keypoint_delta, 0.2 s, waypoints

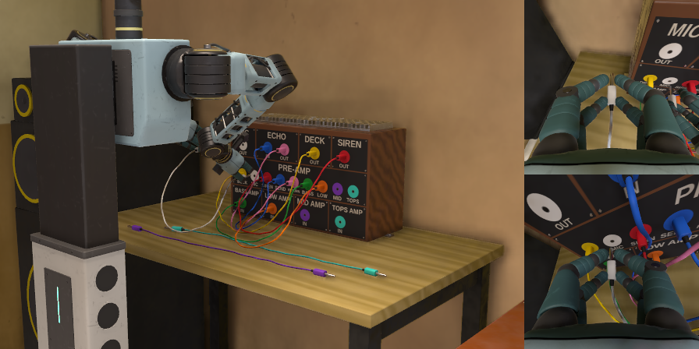R -61 355 2009, 37 52 77, 68 42 -60, 6, tips 19 -11 131, 19 11 131, -19 12 131, -19 -12 131. L -198 275 2076, 41 55 73, 85 4 -52, 6, tips 18 11 131, 19 -11 131, -19 -12 131, -19 12 131. Base. Camera 511, 0 18 98, 100 0 0

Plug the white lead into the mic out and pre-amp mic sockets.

R502502502497498503503502497t500500500i500500500m500482492r500515493 L499501499501498501502498501i500500500m500517492r500483493 B500500500
